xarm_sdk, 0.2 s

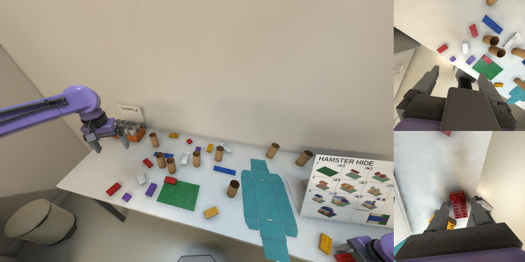R 169 -568 24, 0 0 -100, -100 -8 0, 51. L 500 320 305, 0 0 -100, 17 -99 0, 94. Base. Camera 134 -3 719, 73 -2 -68, -3 -100 0
right.set_servo_cartesian([168.8, -567.9, 23.7, 179.8, -0.2, -85.5])
right.set_gripper_position(465)
left.set_servo_cartesian([500.3, 319.7, 304.6, 180.0, 0.1, 9.8])
left.set_gripper_position(850)
base.move(0.0, 0.0, 0.0)

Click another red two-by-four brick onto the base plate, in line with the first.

right.set_servo_cartesian([169.0, -567.9, 19.6, 180.0, -0.3, -85.5])
left.set_servo_cartesian([500.0, 320.0, 304.5, 180.0, 0.1, 9.8])
